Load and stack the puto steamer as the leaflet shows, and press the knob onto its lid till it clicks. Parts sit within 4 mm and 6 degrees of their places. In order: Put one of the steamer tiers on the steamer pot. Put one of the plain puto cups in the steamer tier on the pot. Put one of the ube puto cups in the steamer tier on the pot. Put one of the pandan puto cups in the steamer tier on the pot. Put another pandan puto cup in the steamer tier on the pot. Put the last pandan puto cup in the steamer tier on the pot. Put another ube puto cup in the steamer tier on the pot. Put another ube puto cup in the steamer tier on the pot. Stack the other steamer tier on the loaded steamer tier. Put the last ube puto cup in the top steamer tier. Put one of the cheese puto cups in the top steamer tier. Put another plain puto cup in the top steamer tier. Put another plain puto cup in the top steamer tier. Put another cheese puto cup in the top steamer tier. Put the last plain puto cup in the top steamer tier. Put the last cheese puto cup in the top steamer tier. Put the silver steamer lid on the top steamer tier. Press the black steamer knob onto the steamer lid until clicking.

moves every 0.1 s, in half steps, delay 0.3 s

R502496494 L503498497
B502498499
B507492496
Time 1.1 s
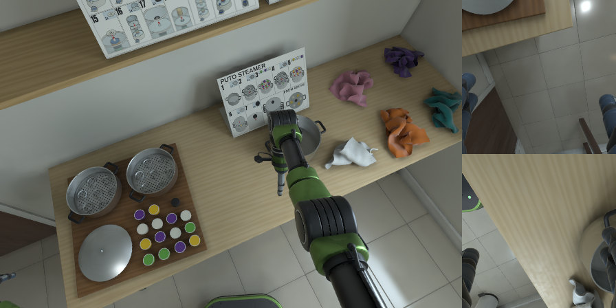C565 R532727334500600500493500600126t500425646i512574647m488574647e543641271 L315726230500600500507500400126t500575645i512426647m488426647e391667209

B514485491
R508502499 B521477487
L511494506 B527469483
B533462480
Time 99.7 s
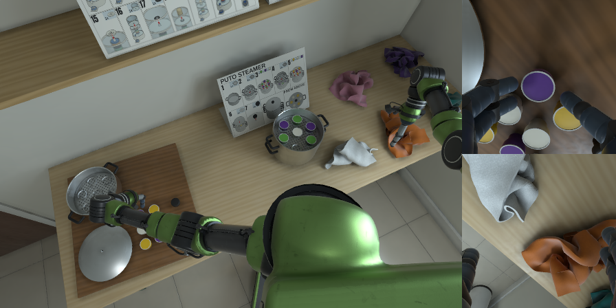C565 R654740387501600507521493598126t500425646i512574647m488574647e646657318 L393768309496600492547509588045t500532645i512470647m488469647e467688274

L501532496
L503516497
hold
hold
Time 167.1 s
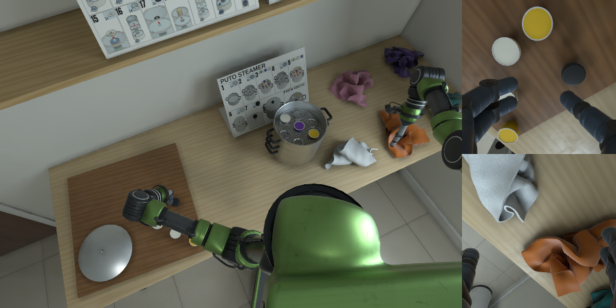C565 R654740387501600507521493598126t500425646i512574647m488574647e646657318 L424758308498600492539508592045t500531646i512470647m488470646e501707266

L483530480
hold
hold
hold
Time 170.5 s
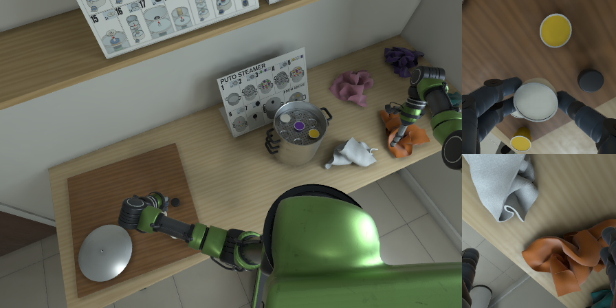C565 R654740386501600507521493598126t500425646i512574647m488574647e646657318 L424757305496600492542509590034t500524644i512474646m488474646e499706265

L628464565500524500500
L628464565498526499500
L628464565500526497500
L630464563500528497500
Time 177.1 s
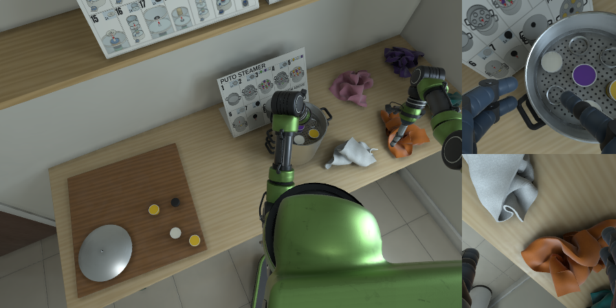C565 R654740387501600507521493598126t500425646i512574647m488574647e646658318 L542714386488582556591531473045t500532645i512469646m488470646e528706287

L415478461562582595500
L423494442548582602500
L428510427537582606500
L428532412523582610500
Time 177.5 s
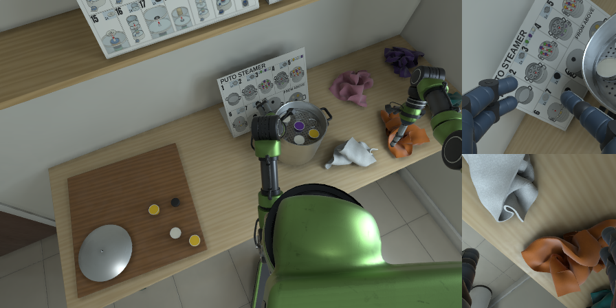C565 R654740387501600507521493598126t500425646i512574647m488574647e646657318 L525706386496544590553577465045t500532645i512469646m488470646e525710269

L424550401512580611500
L420566392499574608500
L418576388488566599500
L414580387480558590500
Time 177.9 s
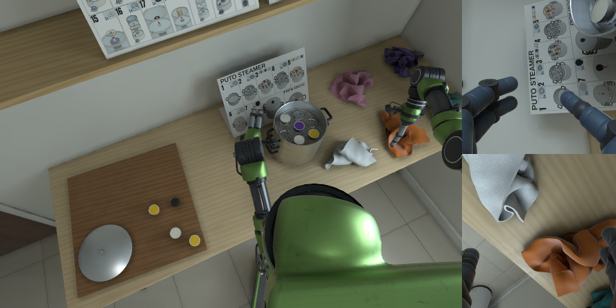C565 R654740387501600507521493598126t500425646i512574647m488574647e646657318 L513707375519529594487595473045t500532645i512469646m488470646e527710254

L413580386473550579500
L411576388470544571500
L410574386466538563500
L408570385463534557500
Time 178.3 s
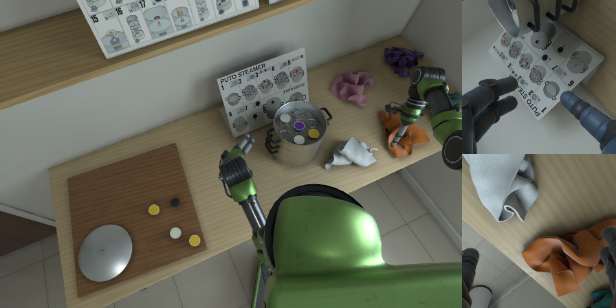C565 R654740386501600507521493598126t500425646i512574647m488574647e646657318 L500719358532548582432572485045t500532645i512469646m488470646e532709244

L409566384459530552500
L409560381459528546500
L410558379456524541500
L411556375455522535500
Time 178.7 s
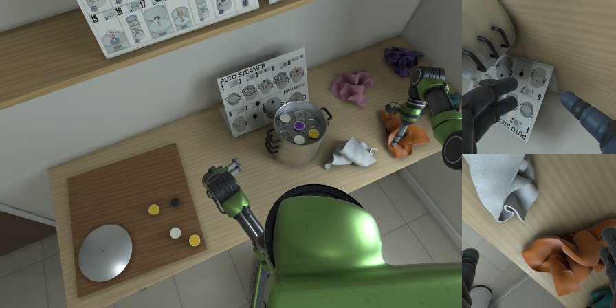C565 R654740387501600507521493598126t500425646i512574647m488574647e646657318 L486732340527571565409542492045t500532645i512469646m488470646e539708241

L416554373453520531500
L420552371454518527500
L425554368454518521500
L432558366453516516500
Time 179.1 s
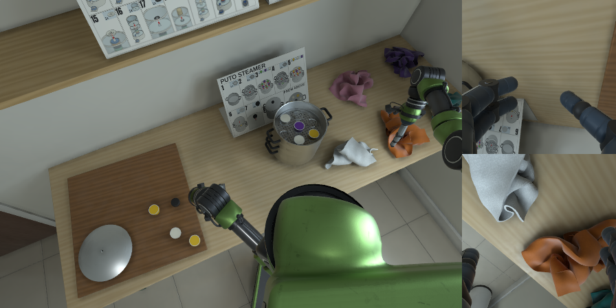C565 R654740386501600507521493598126t500425646i512574647m488574647e646657318 L471741320516589543402519498045t500532645i512469646m488470646e543708242

L439564367453514510500
L449572383458512504500
L459580402467508499500
L472580433478506498500
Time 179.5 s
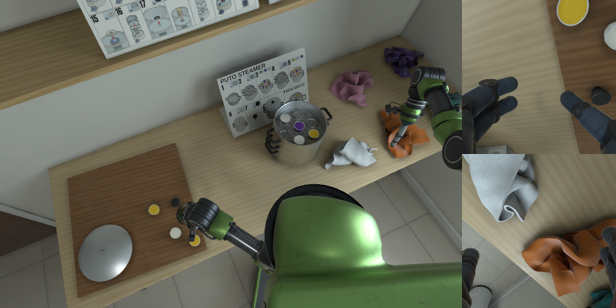C565 R654740386501600507521493598126t500425646i512574647m488574647e646657318 L459751298509598518400508504045t500532645i512469646m488470646e546708245

L481572461
L491548482
hold
L500508497
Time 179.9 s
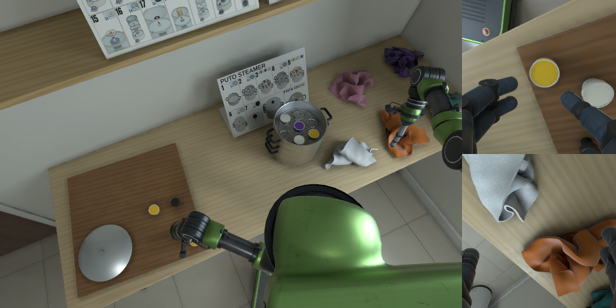C565 R654740386501600507521493598126t500425646i512574647m488574647e646657318 L453763283509600500401509508045t500532645i512469646m488470646e545708249

hold
hold
L501520498
L501540498502498501500
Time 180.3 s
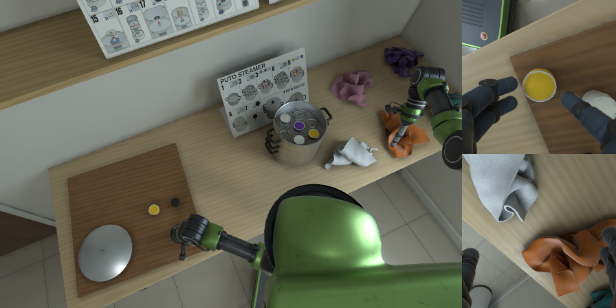C565 R654740386501600507521493598126t500425646i512574647m488574647e646657318 L452768282509600499401509508045t500532645i512469646m488470646e545708250

L501554498
L501550498
L500534497
L500518497
hold
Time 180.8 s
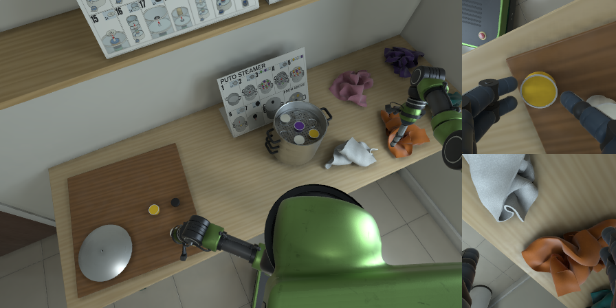C565 R654740386501600507521493598126t500425646i512574647m488574647e646657318 L452772282509600499401509507045t500532645i512469646m488470646e545708250

hold
hold
Lt500496500i500504500m500504500
Lt500495500i500505500
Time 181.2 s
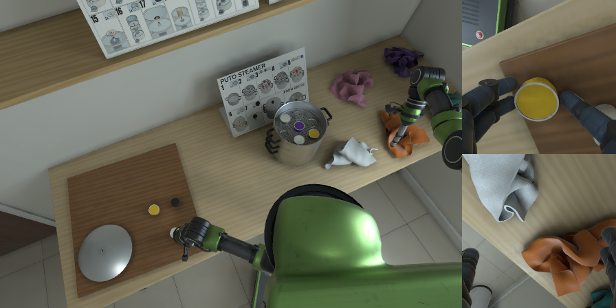C565 R654740386501600507521493598126t500425646i512574647m488574647e646657318 L452777282509600500401509507045t500532645i512469646m488470646e545708250

Lt500495500m500504500
Lt500499500i500501500m500500501
Lt500496499i500503500m500503500
Lt500491497i500507498m500507498
L501496498t500487496i500510497m500510497
L501478498
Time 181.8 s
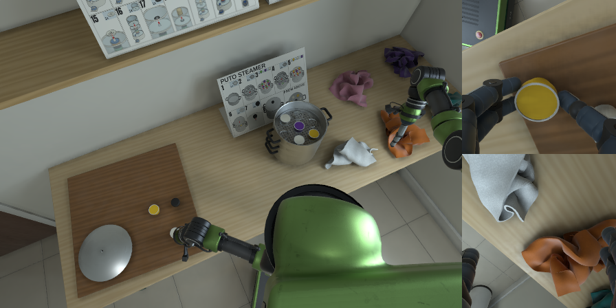C565 R654740386501600507521493598126t500425646i512574647m488574647e646657318 L452777282509600500401509507038t500527645i512473647m488473646e545708250

L502454501i500510498m500510498
L508422509500502500500t500489497
L521400522500504500500
L541394544500512500500m500509498
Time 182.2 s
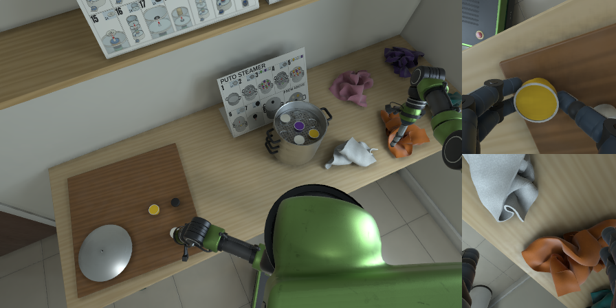C565 R654740386501600507521493598126t500425646i512574647m488574647e646657318 L452776282509600500401509507034t500525644i512475646m488474646e545708250

L560400565500520500500
L578416585501526498500
L587430595501532498500
L591440604501532498500
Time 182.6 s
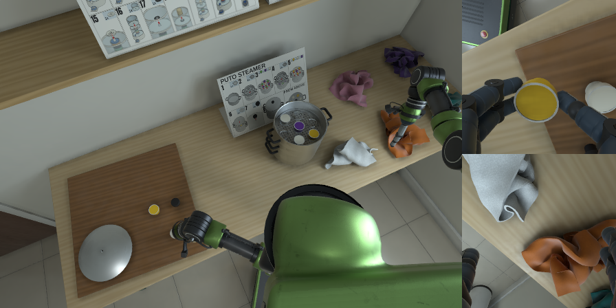C565 R654740386501600507521493598126t500425646i512574647m488574647e646657318 L455763285508600499401508509033t500525644i512475646m488475646e546708248

L592448605503532497500
L594450606501530496500
L594452606501526496500
L594452609500522497500
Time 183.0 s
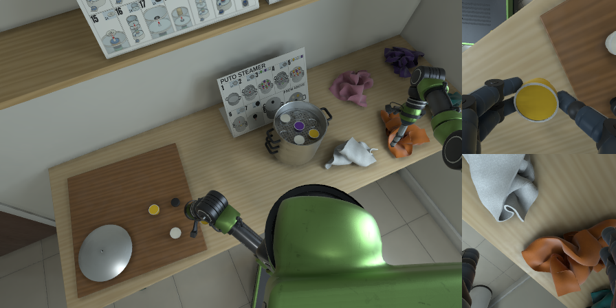C565 R654740386501600507521493598126t500425646i512574647m488574647e646657318 L467750300507600498403508525033t500525644i512475646m488475646e545707241

L594452609501518498500
L594450609501512498500
L594450609503508497500
L594450609
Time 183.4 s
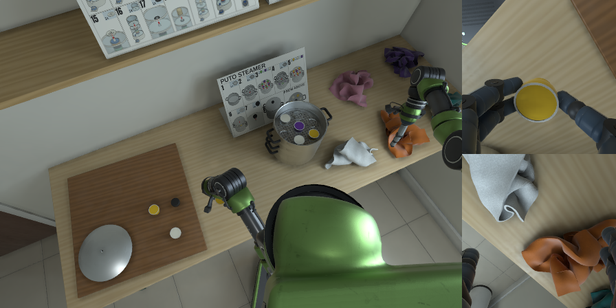C565 R654740386501600507521493598126t500425646i512574647m488574647e646657318 L482743316508600496408509539033t500525644i512475646m488475646e536708240

L594450609500500497500
L597452609500494497500
L597454609500492497500
L597460609500488497500
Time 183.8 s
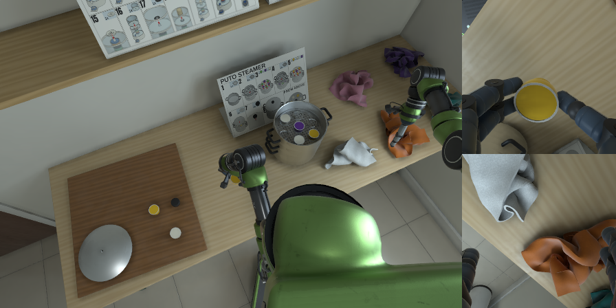C565 R654740387501600507521493598126t500425646i512574647m488574647e646657318 L496735334508600496411509544033t500525644i512475646m488475646e527710250

L597464609500486497500
L598470610501484498500
L600476608501484498500
L601482610501482498500
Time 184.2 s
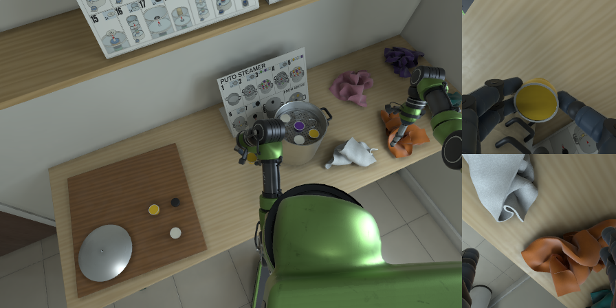C565 R654740387501600507521493598126t500425646i512574647m488574647e646657318 L511728352509600496409510541033t500525644i512475646m488475646e525710269

L601488610501480498500
L601492610501480498500
L601496607501478498500
L601496607501478498500
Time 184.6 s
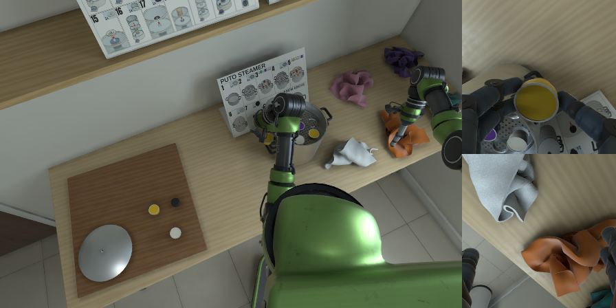C565 R654740387501600507521493598126t500425646i512574647m488574647e646658318 L527724370510599497406510532033t500525644i512475646m488475646e529705288

L602498605501478498500
L599498603501480498500
L594502596501482498500
L578510578501484498500
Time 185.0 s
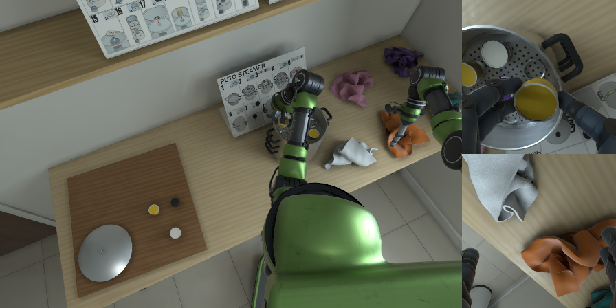C565 R654740387501600507521493598126t500425646i512574647m488574647e645658318 L543724388510599498403511521033t500525644i512475646m488475646e537696306

L559516557501488498500
L536514532
hold
L503502503
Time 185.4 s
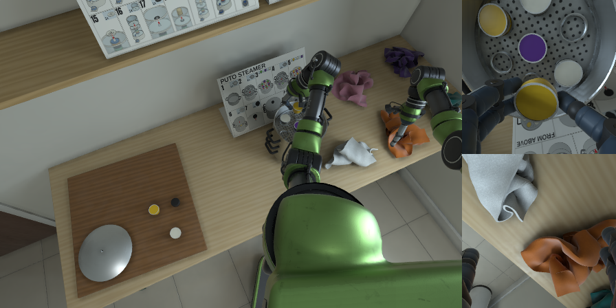C565 R654740387501600507521493598126t500425646i512574647m488574647e645658318 L558724404511599499401511510033t500525644i512475646m488475646e545683321

Lt500489498i500511497
hold
hold
L497518497
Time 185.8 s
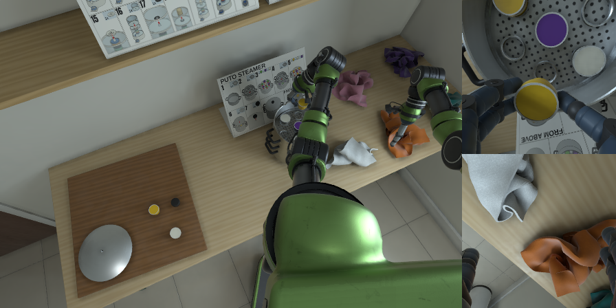C565 R654740387501600507521493598126t500425646i512574647m488574647e645658317 L563726408511599499401511507033t500525644i512475646m488475646e548678325

L494540498t500491497i500509497m500508498
L494568498m500507498
L494582498t500492498i500508498
L497578497
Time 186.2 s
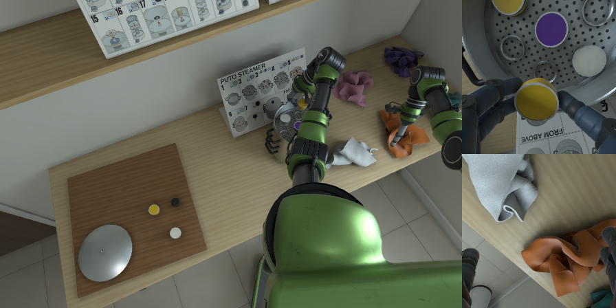C565 R654740387501600507521493598126t500425646i512574647m488574647e645658317 L563727408511599500401511508033t500525645i512475646m488475646e547678325

L498562496t500490497i500509497m500508498
L500536497
hold
Li500510497
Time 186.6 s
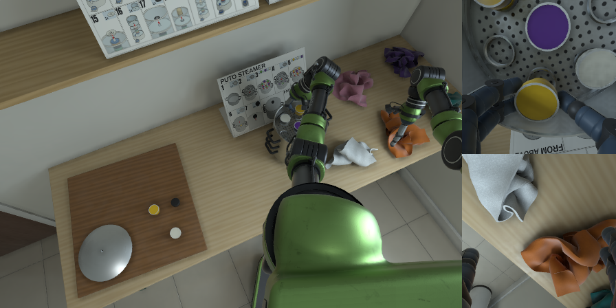C565 R654740387501600507521493598126t500425646i512574647m488574647e645658317 L562739409511599499401511507034t500525645i512475646m488475646e547678325

Lt500489497m500509497
hold
Lm500509498
hold
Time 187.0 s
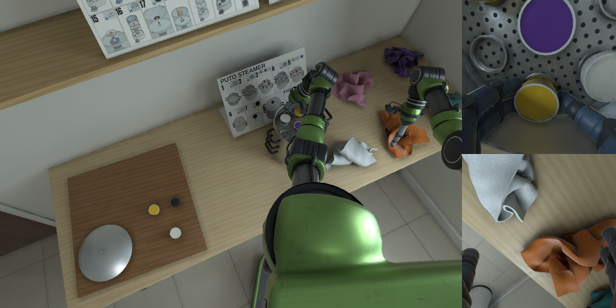C565 R654740387501600507521493598126t500425646i512574647m488574647e645658317 L562744409511599499401511507033t500525645i512475646m488475646e547678325

hold
L498498496
hold
hold
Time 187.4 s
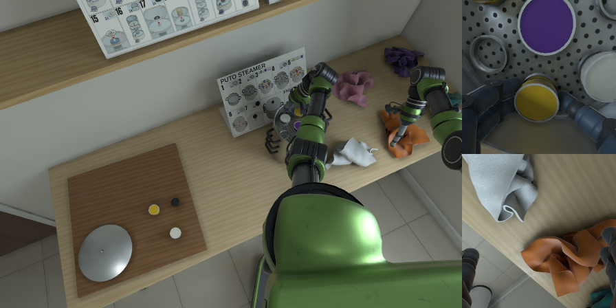C565 R654740387501600507521493598126t500425646i512574647m488574647e645658317 L562744409511599499401511507033t500525645i512475646m488475646e547678325

L498496496
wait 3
L500498497t500495499i500505499m500505499
Lt500499500i500501500m500501500
Lt500502500i500499500m500499500
Lt500503500i500497500m500497500
Lt500503500i500496500m500496500
hold
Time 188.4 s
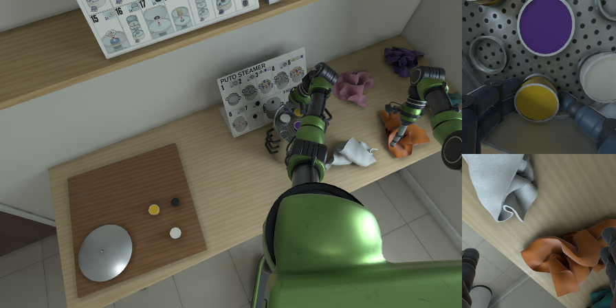C565 R654740387501600507521493598126t500425646i512574647m488574647e645658317 L562744408511599499401511507035t500526645i512474646m488474647e547678324

Lt500502500i500499500
Lt500502500i500499500
L500486497t500502500
L498466496
L494438492
L486412483499498502500
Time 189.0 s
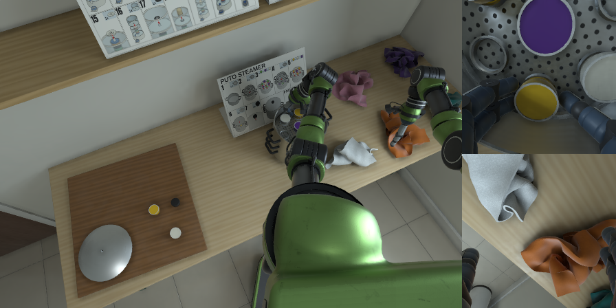C565 R654740387501600507521493598126t500425646i512574647m488574647e645658317 L562744408511599499401511507043t500530645i512470646m488470647e547678325

L464408465499500502500
L438424441500502500500
L413452417500506500500
L396474403500508500500
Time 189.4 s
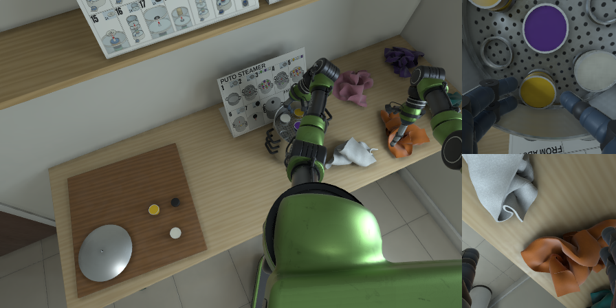C565 R654740387501600507521493598126t500425646i512574647m488574647e645658317 L561736408511599500401511507044t500531645i512470646m488470647e547680323

L390490398499510502500
L389498395499512502500
L389504395499514502500
L389508395499514502500
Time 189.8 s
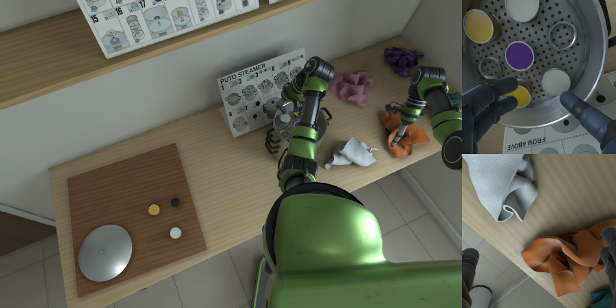C565 R654740387501600507521493598126t500425646i512574647m488574647e646658318 L550726397511599500401511509044t500531645i512470646m488470647e540690314

L391512397499514502500
L391516397499514502500
L391520399499514502500
L391524399499514502500
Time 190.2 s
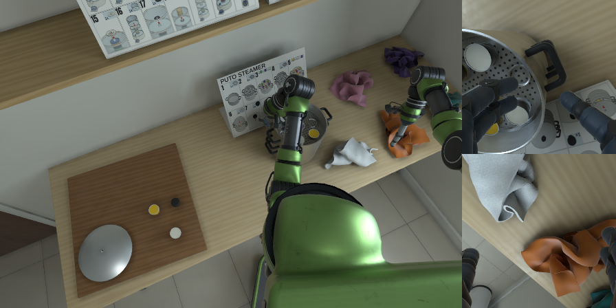C565 R654740387501600507521493598126t500425646i512574647m488574647e646658318 L532727381511599499402511516044t500531645i512470646m488470647e532701299

L393530401499514502500
L394534399500512503500
L395536401500510503500
L395536401500508503500
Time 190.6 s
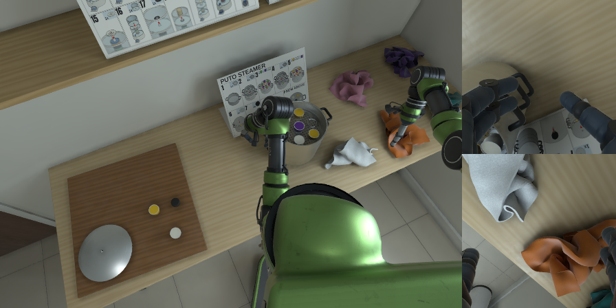C565 R654740387501600507521493598126t500425646i512574647m488574647e646658318 L515730365511599498403511524044t500531645i512470646m488470647e526707283

L395536401500506503500
L395538401
L395538401
L395538401
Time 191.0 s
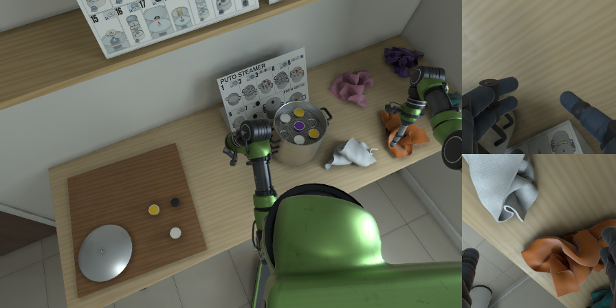C565 R654740387501600507521493598126t500425646i512574647m488574647e646657318 L498735350510599497405510530044t500531645i512470646m488470647e524710267

L397538402499496502500
L396538403500494503500
L396538403500490503500
L395538401500488503500
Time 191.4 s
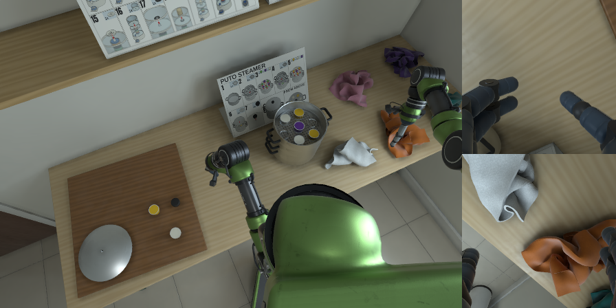C565 R654740387501600507521493598126t500425646i512574647m488574647e646657318 L481742334509600497406510531044t500531645i512470646m488470647e526711255

L395538401499484502500
L394540399499484502500
L395542401499482502500
L396544403500480503500
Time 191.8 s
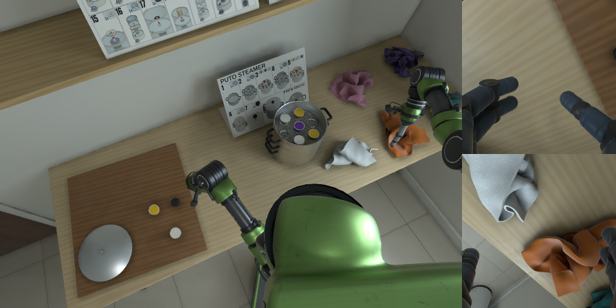C565 R654740387501600507521493598126t500425646i512574647m488574647e646657318 L464748319509600498404509527044t500531645i512470646m488470647e531710251

L399548406499480504500
L404554413497482503500
L421558427499484502500
L442558444499488502500
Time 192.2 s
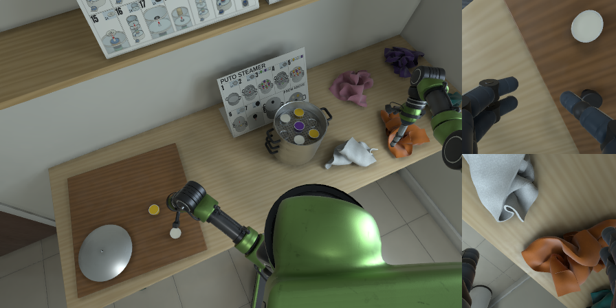C565 R654740387501600507521493598126t500425646i512574647m488574647e646657318 L448755304510600499402510518044t500531645i512470646m488470647e531710254

L464548465
L481530482
hold
hold
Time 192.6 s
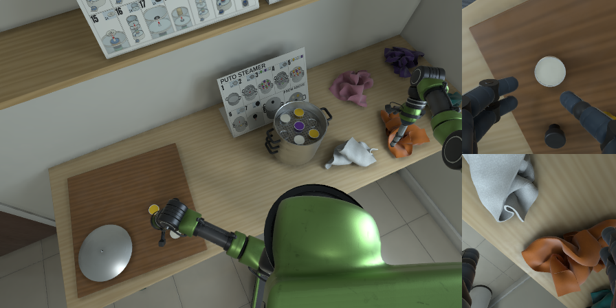C565 R654740387501600507521493598126t500425646i512574647m488574647e646657318 L434763291509600499401509509044t500531645i512470646m488470647e526711257

hold
hold
hold
hold
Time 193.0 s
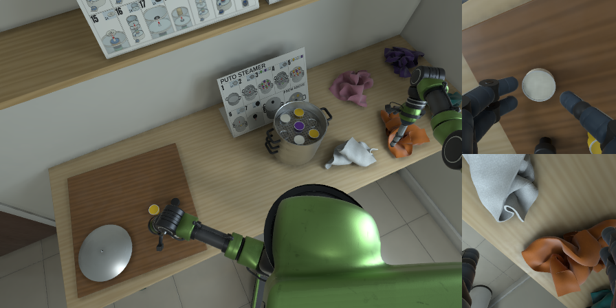C565 R654740387501600507521493598126t500425646i512574647m488574647e646657318 L432767289508600499401509507044t500531645i512470646m488470647e525711257

L503500500
hold
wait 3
L501518498
L503538497
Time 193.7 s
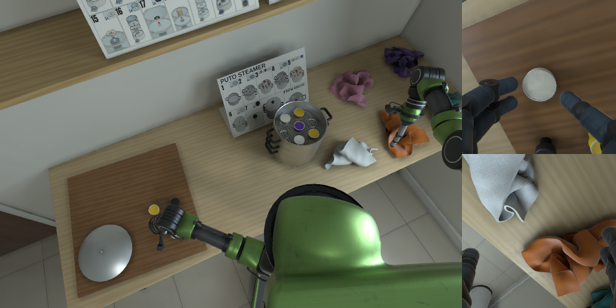C565 R654740387501600507521493598126t500425646i512574647m488574647e646657318 L432768289508600499401508507044t500531645i512470646m488470647e525711257

L503552497
L501548496
L500534497503498500500
hold
hold
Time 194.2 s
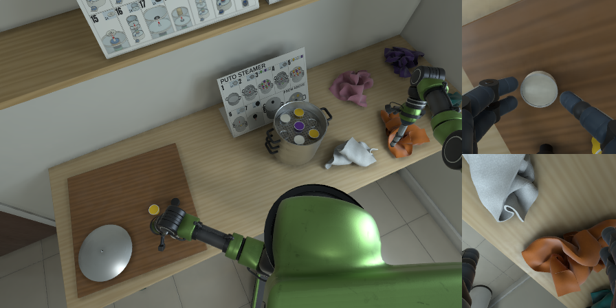C565 R654740387501600507521493598126t500425646i512574647m488574647e646657318 L432772289509600499401509507044t500531645i512470646m488470647e525711257

L501500498500500500500
hold
hold
Lt500496500i500504500m500505500
